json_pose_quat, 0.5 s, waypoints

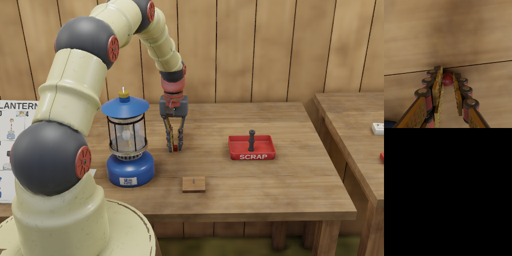R 746 -149 23, 0 0 -100, -4 -100 0, 16. Base. Camera -600 -268 825, 88 4 -48, 4 -100 -1
{"arm": {"position": [0.746, -0.149, 0.023], "rotation": [0.001, 1.000, -0.018, 0.001], "gripper": 0.016}, "base": [0.000, 0.000, 0.000]}

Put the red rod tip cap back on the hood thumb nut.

{"arm": {"position": [0.729, -0.134, 0.214], "gripper": 0.009}}
